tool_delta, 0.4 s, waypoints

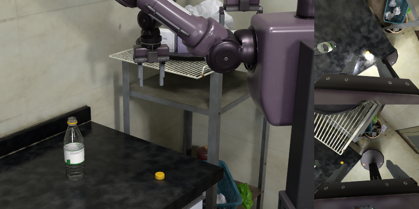R 277 406 1728, 0 100 0, 100 0 10, 110. L -19 544 1609, 0 100 -1, 99 0 15, 55. Camera 850, 0 36 93, 100 0 0

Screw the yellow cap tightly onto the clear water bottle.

R500500500500500500500 L449511645500500485500
